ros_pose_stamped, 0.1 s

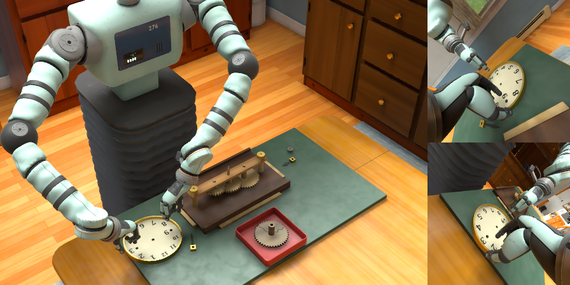R 461 -310 65, 0 0 -100, -17 99 0, 19, tips 13 17 105, 13 62 106, 6 36 62. L 433 -147 64, 0 0 -100, -17 99 0, 19, tips 13 -17 105, 13 -62 106, 5 -36 63. Base. Camera 1453 -682 1264, -64 43 -63, 58 81 -3
right_pose: {position: {x: 0.4610, y: -0.3097, z: 0.0646}, orientation: {x: -0.083, y: 0.997, z: 0.001, w: 0.000}}
right_gripper: {position: 0.0195}
right_thumb: {thumb_x: 0.0126, thumb_y: 0.0168, thumb_z: 0.1050}
right_index: {index_x: 0.0131, index_y: 0.0615, index_z: 0.1056}
right_middle: {middle_x: 0.0056, middle_y: 0.0362, middle_z: 0.0620}
left_pose: {position: {x: 0.4334, y: -0.1472, z: 0.0636}, orientation: {x: -0.084, y: 0.996, z: -0.002, w: 0.001}}
left_gripper: {position: 0.0194}
left_thumb: {thumb_x: 0.0131, thumb_y: -0.0171, thumb_z: 0.1047}
left_index: {index_x: 0.0126, index_y: -0.0618, index_z: 0.1057}
left_middle: {middle_x: 0.0054, middle_y: -0.0363, middle_z: 0.0626}
base: {forward: 0.0000, left: 0.0000, turn_left: 0.000}

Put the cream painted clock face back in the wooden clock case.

right_pose: {position: {x: 0.4618, y: -0.3093, z: 0.0638}, orientation: {x: -0.083, y: 0.997, z: 0.001, w: 0.000}}
right_gripper: {position: 0.0189}
right_thumb: {thumb_x: 0.0128, thumb_y: 0.0173, thumb_z: 0.1045}
right_middle: {middle_x: 0.0056, middle_y: 0.0360, middle_z: 0.0613}
left_pose: {position: {x: 0.4334, y: -0.1471, z: 0.0635}, orientation: {x: -0.084, y: 0.996, z: -0.002, w: 0.001}}
left_gripper: {position: 0.0195}
left_thumb: {thumb_x: 0.0127, thumb_y: -0.0164, thumb_z: 0.1047}
left_index: {index_x: 0.0125, index_y: -0.0624, index_z: 0.1056}
left_middle: {middle_x: 0.0054, middle_y: -0.0364, middle_z: 0.0627}
base: {forward: 0.0001, left: 0.0000, turn_left: 0.000}
